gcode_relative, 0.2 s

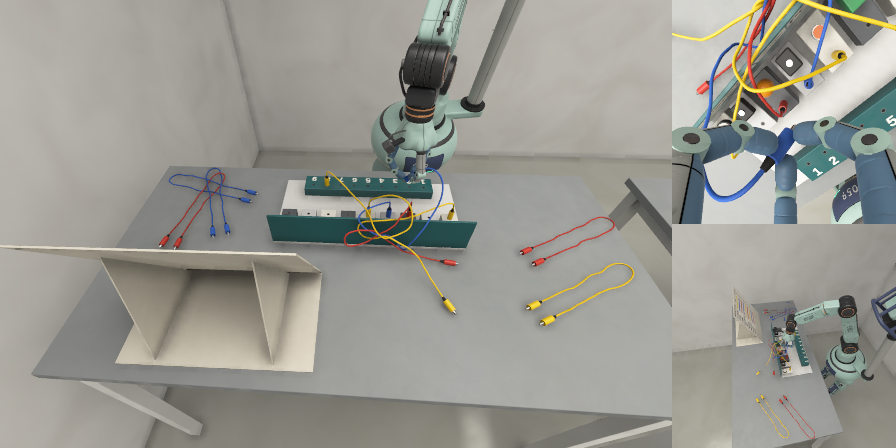R 390 -185 188, 9 0 -100, -99 -7 -9, 15, tips 0 -14 132, 16 8 141, -12 9 132. Base. Camera 968 -420 688, -67 6 -74, 11 99 -2

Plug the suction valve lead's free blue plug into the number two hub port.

G91 G1 X-41.7 Y23.0 Z-5.1 A7.7 B-2.7 C-3.0 S0.6
